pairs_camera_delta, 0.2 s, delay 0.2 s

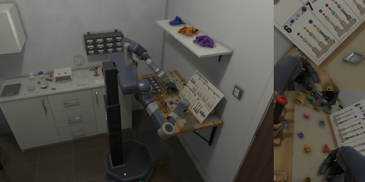R 374 197 1777, 0 82 57, 25 -55 80, 10, tips 17 29 107, 18 65 108, 7 44 75, -10 40 66, -22 39 59. L 342 24 2026, 0 82 57, -99 5 -9, 13, tips 18 -27 106, 18 -66 108, 6 -43 74, -10 -40 66, -22 -39 60. Base. Camera 2062, 0 -82 -57

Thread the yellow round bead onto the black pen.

R: position x=+0 y=+0 z=+0 grip=+1 thumb thumb_x=+0 thumb_y=-1 thumb_z=+0 index index_x=+0 index_y=+0 index_z=+0 middle middle_x=+0 middle_y=+0 middle_z=+0 ring ring_x=+0 ring_y=-1 ring_z=+0 little little_x=+1 little_y=+0 little_z=+0 | L: position x=+1 y=+14 z=+4 rotation rx=-0.5 ry=+0.2 rz=-0.4 grip=+1 thumb thumb_x=+0 thumb_y=+1 thumb_z=+0 index index_x=+0 index_y=+0 index_z=+0 middle middle_x=+0 middle_y=+0 middle_z=+0 ring ring_x=+0 ring_y=-1 ring_z=-1 little little_x=+0 little_y=+0 little_z=-1
